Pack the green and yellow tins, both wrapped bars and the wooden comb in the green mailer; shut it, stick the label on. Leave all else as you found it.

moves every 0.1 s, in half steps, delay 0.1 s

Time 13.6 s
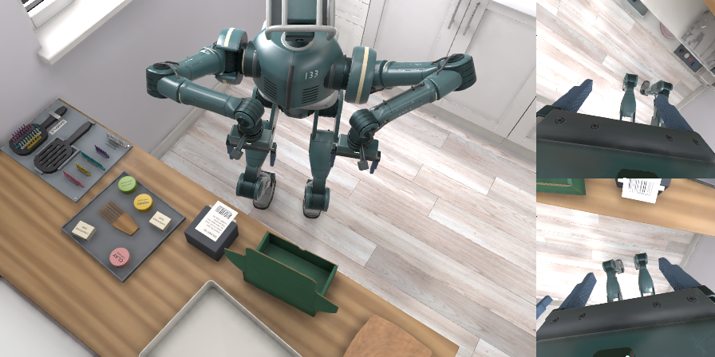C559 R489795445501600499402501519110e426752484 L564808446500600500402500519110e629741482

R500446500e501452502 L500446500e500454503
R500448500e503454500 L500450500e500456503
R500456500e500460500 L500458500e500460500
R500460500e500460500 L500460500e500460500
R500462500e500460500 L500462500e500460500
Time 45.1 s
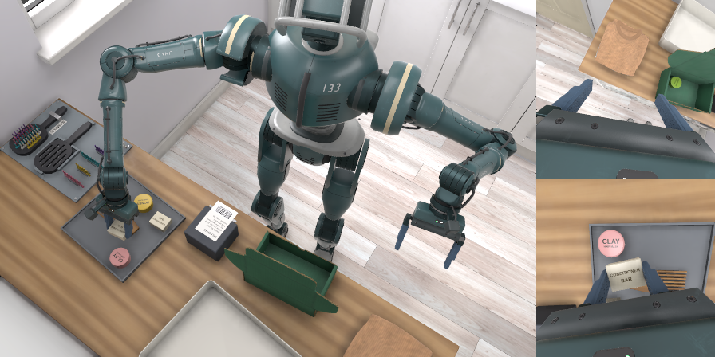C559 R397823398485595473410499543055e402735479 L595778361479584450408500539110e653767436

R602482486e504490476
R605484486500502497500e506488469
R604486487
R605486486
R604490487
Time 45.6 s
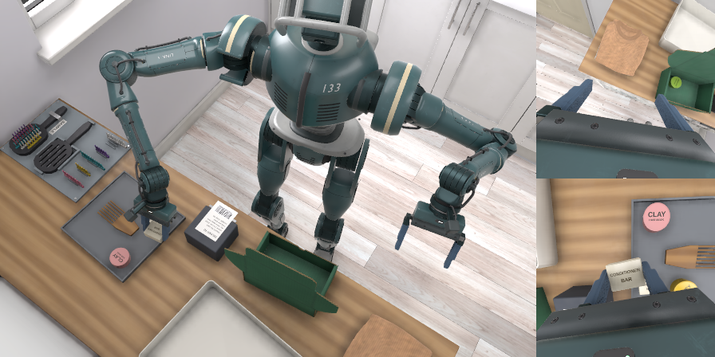C559 R425819394486595473410499544055e404733470 L595778361479584450408500539110e653767436

R605490486e520500442
R605490486500502500500e525498436
R605492486e532500429
R607496485
R604496484
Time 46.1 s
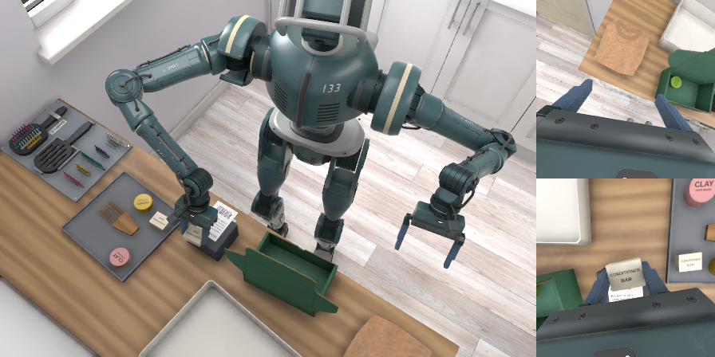C559 R453817390485595473411499545055e412734452 L595778361479584450408500539110e653767436

R605498486
R604500484e555508429
R604500482499502498500 Le498500501
R606502480
R604504479
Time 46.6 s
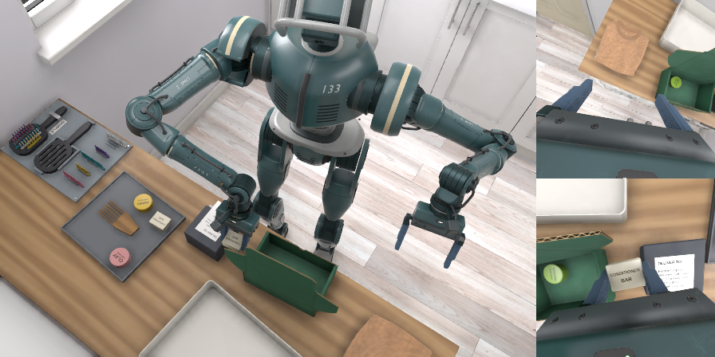C559 R482816385486595473411500546055e428737433 L595777361479584450408500539110e653767436

R604508479500500500500
R603506474
R602506473
R600508470500502500500e595518461
R600508464e601514466
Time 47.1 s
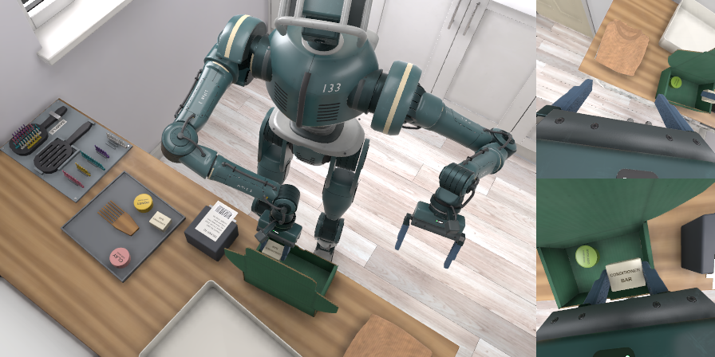C559 R510819378485595473412499547055e452743419 L595778361479584450408500539110e653767436

R598508461e601514474
R589506463
R555504478499500498500
R519500492
hold
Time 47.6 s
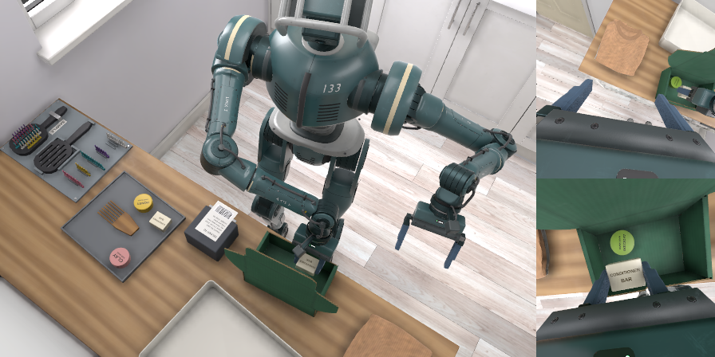C559 R528820371485595474412499547055e471747415 L595778361479584450408500539110e653767436

hold
hold
R500500500
R500520500
R500556500
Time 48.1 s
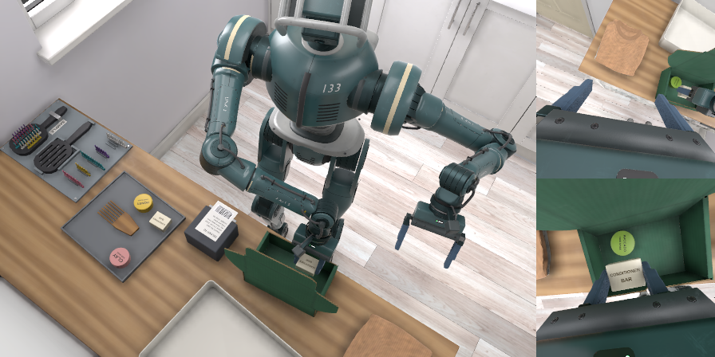C559 R528822371485595473412500547055e470747415 L595778361479584450408500539110e653767436

R503576500498500501500
R502578499
R500564500e518532509
R500554500e515524509
R500536500499502498510
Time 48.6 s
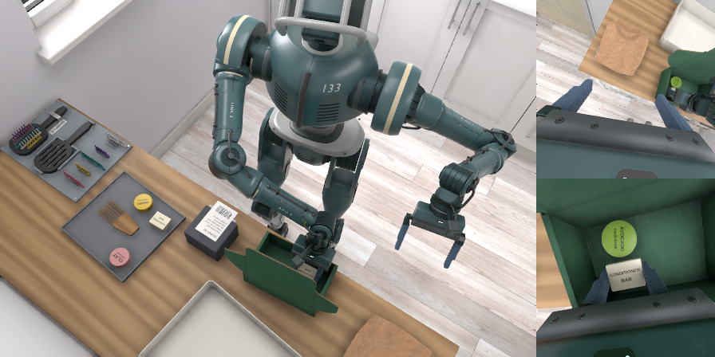C559 R528840371485595473412499547055e476758418 L595778361479584450408500539110e653767436

hold
R501502502500500500500
hold
hold
hold
R500454500
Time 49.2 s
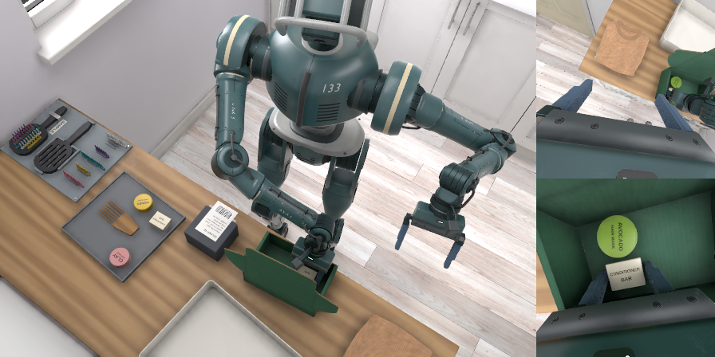C559 R528842371485595472412500548065e476759418 L595778361479584450408500539110e653767436

R494410502
R468404511e443438487
R438424525e418442498
R414446534e402454510
R404462540e398464521
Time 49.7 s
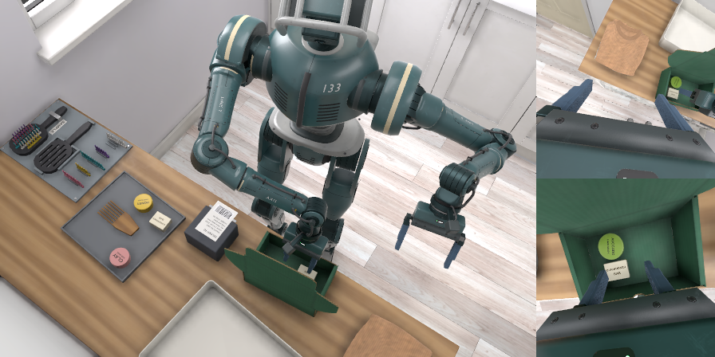C559 R517822376485595472412500547065e459745417 L595778361479584450408500539110e653767436

R399472541e400468530
R396478544503500500512e401474540
R398482546e403474549
R396486547e405474558
R398492546e413478564
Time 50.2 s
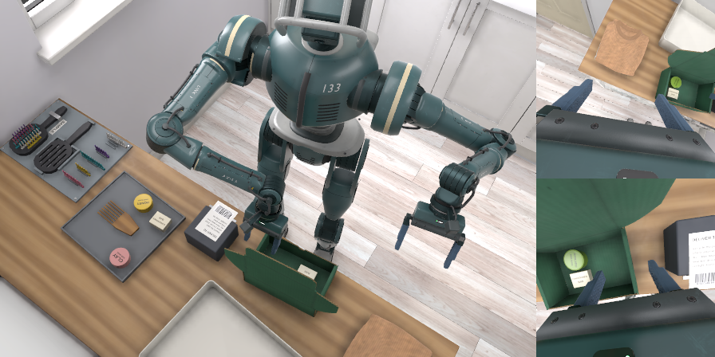C559 R490815388485595472412500547077e432738429 L595778361479584450408500539110e653767436

R398494546e419484572
R396498547e420482582
R397502548e428488588
R399506547e433486594
R399508547e442490600
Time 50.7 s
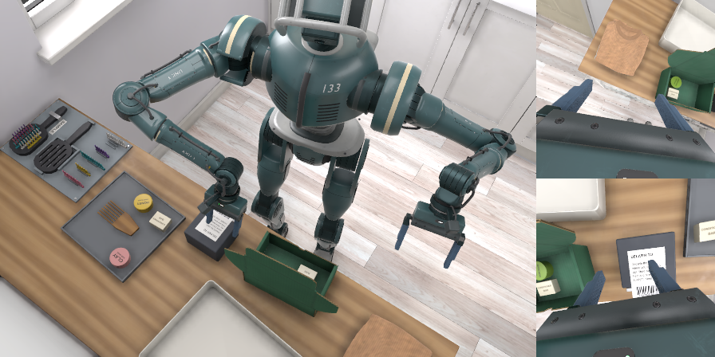C559 R462815400485595472412500547077e412734452 L595778361479584450408500539110e653767436

R400510546e452494602
R398512546e458494607
R399514547e470496605
R402518547
R400518546e487512607
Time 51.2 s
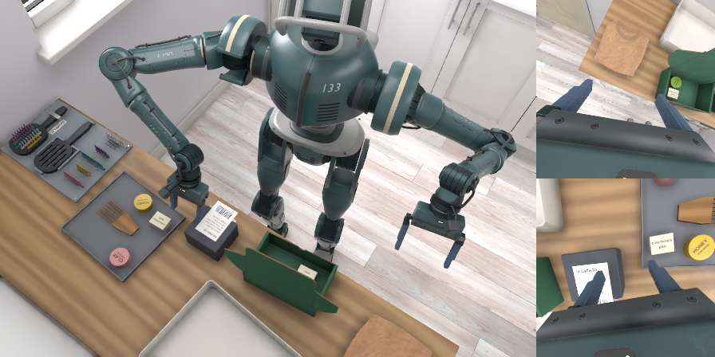C559 R435819413485595473412500547077e402733481 L595778361479584450408500539110e653767436

R400518546
R400518546
R400518546
R401522543
R408522539
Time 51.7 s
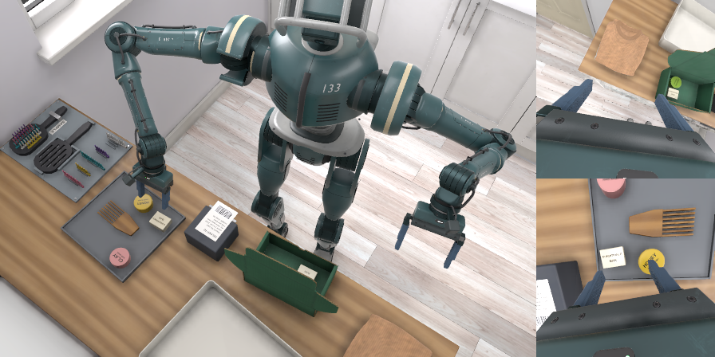C559 R408824426485595473412500547077e402735504 L595778361479584450408500539110e653767436

R441514526
hold
hold
hold
hold
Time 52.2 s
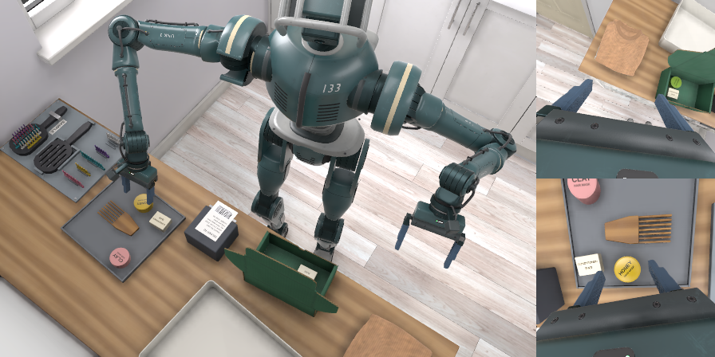C559 R400826429485595473412500547077e403735508 L595778361479584450408500539110e653767436

hold
R501536502500500500497
R503568503
R501572502500500500497
R500556500
R500530500499500498497
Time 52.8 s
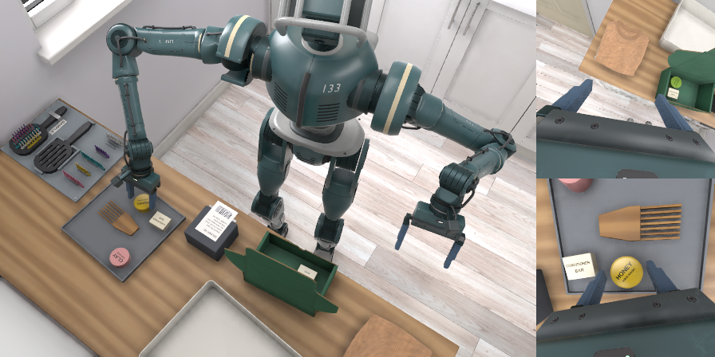C559 R401838429485595473412500547070e402738500 L595778361479584450408500539110e653767436

R500508500
R501500502500500500500
R500500500500500500497
R500500500
R500500500500500500497
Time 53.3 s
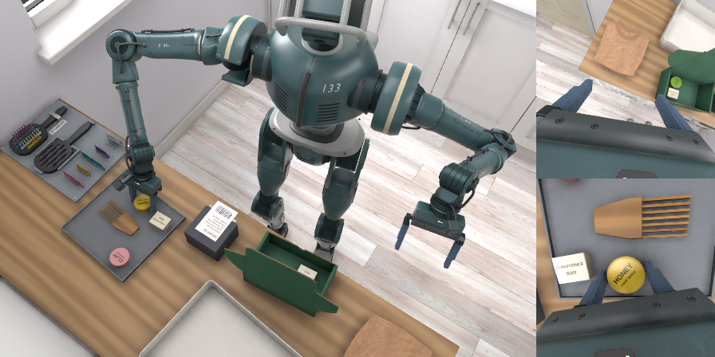C559 R401841429486595472412500547064e402739500 L595778361479584450408500539110e653767436

hold
R500500500500500500497
hold
R500500500500500500497
hold
hold
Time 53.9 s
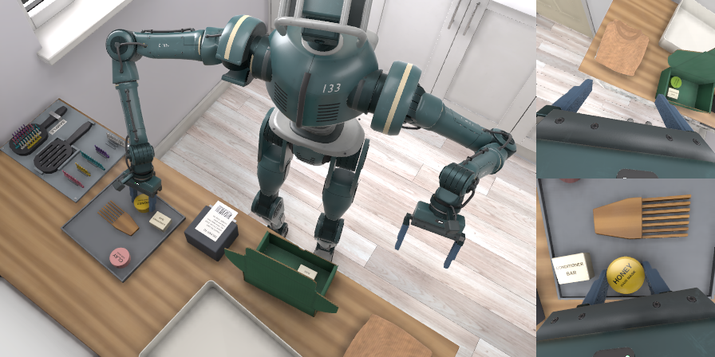C559 R401841429486595472412500547057e402739500 L595778361479584450408500539110e653767436

R500500500500500500497
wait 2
R508458494
R523420484
R549420468
R574444455
R589460445
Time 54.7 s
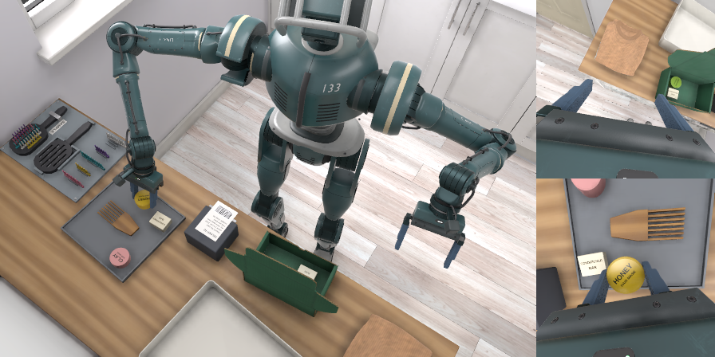C559 R408827425486595472412500547057e402736501 L595778361479584450408500539110e653767436

R590466446
R592468448e499494418
R593470449
R596474450
R597478454
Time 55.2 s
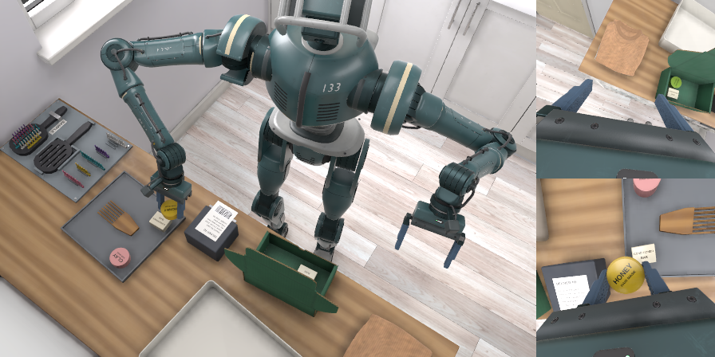C559 R433818410485595473412500547057e402736479 L595778361479584450408500539110e653767436

R598478453e527500397
R600480454e534498397
R602484454e544502396
R599490457e554510401
R602498457e562516405
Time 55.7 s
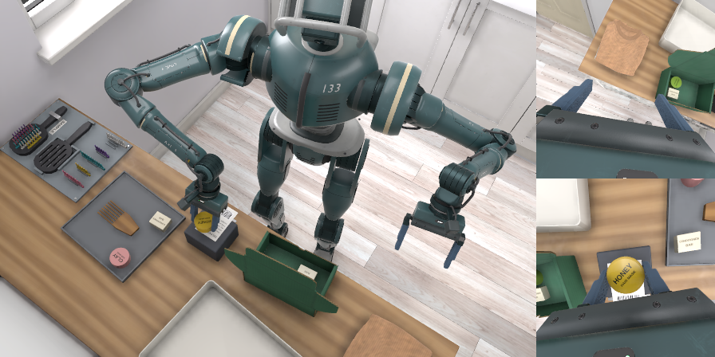C559 R460813397485595473412500548057e412737451 L595777361479584450408500539110e653767436

R599504457e565514413
R600510454
R595514448
R594518444
R588520440e587522442
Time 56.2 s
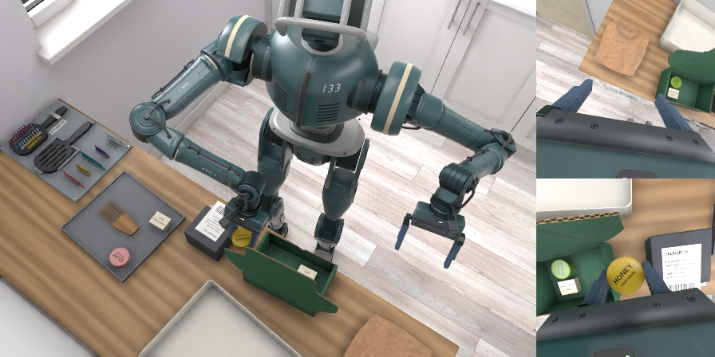C559 R487816384485595473412500548057e433743429 L595778361479584450408500539110e653767436

R586520434e592518448
R577518436e589520457
R548510461e558514476
R515502487
hold
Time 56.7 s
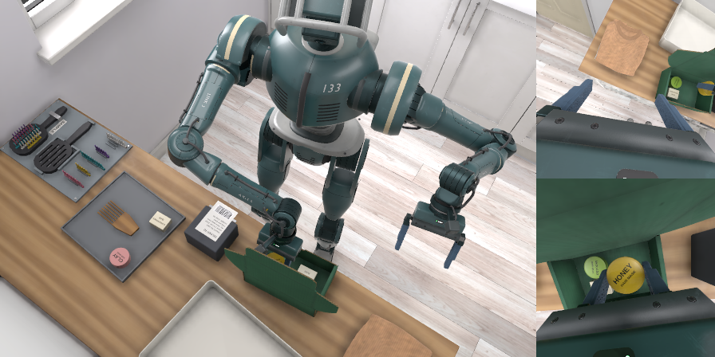C559 R505820371485595473412500548057e450746420 L595778361479584450408500539110e653767436

R497500500
R497506497
R495536491
R490568488498500501500
R490580488
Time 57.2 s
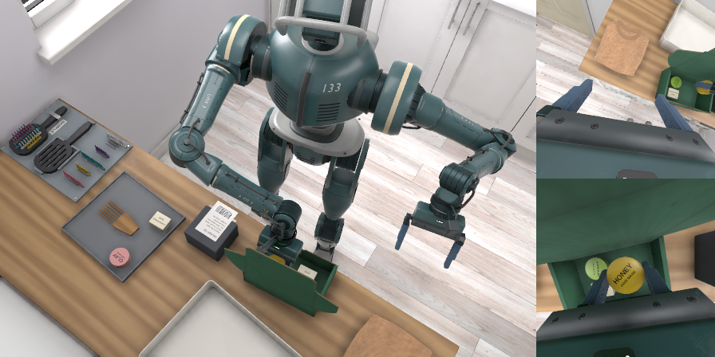C559 R504825369486595473412500548057e451751421 L595778361479584450408500539110e653767436

R494574489e523538502
R498558494e518524500
R499546498500500500510e511520504
R498526501e507514502
Re501506502
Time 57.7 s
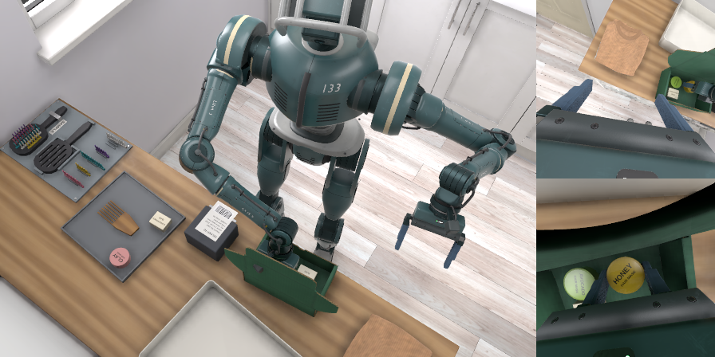C559 R503842367485595473412500548066e456758422 L595778361479584450408500539110e653767436

hold
hold
hold
R503454503
R505410509500498500500
R500396516500488500500
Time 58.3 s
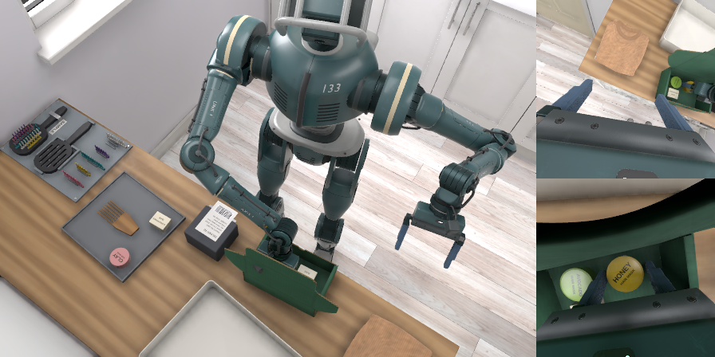C559 R503835368485595472412500547067e452754421 L595778361479584450408500539110e653767436

R493406524500476500500e456440503
R479414531500466500500e443438513
R464422538501464502500e429440527
R446440545503464500500e422452541
R430456544502462499497e411458558
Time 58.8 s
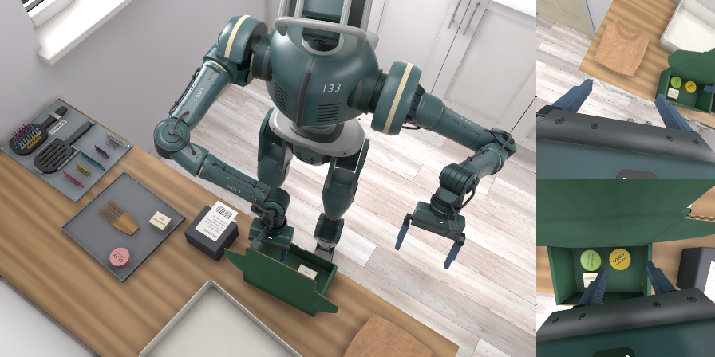C559 R498811376492595469403500523067e435738427 L595778361479584450408500539110e653767436

R419474543502462499500
R412488541500462500500
R410502538500464500500
R407514535501464502500
R407520535501462502500e445490587
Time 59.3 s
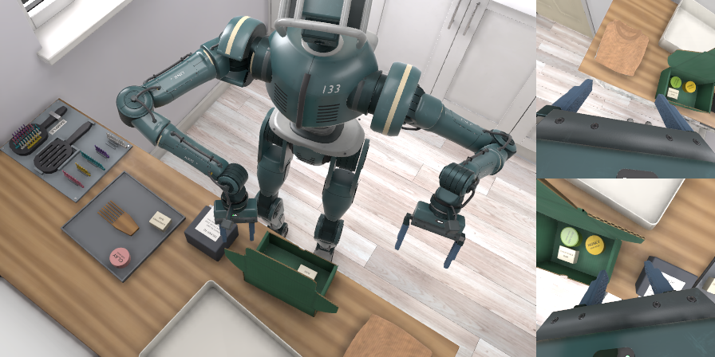C559 R475807388504595468401500488064e413734449 L595777361479584450408500539110e653768435

R407524535500462500500
R409526534500462500500
R409530534501462502500
R413528533501462502500
R414530534500462500500
